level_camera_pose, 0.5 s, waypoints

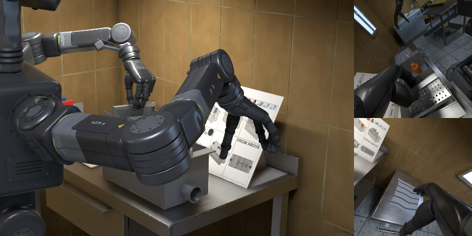R 157 449 1240, 0 100 0, 87 0 49, 96, tips 15 -12 123, 21 106 124, 4 106 125, -13 107 122, -28 104 102. L -123 484 1729, -8 99 -7, -65 0 76, 11, tips 15 -30 124, 24 -56 126, 7 -55 125, -10 -43 56, -22 -41 51. Base. Camera 723, 0 29 96, 100 -1 0
R539612560500600500587500549096t500500500i500500500m500500500r500500500l500500500 L469621682492599493435500576011t500500500i500500500m500500500r500500500l500500500 B500500500

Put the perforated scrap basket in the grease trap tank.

L470623682489599491439500580000t500483495i498508497m498510495r500501501l501501501
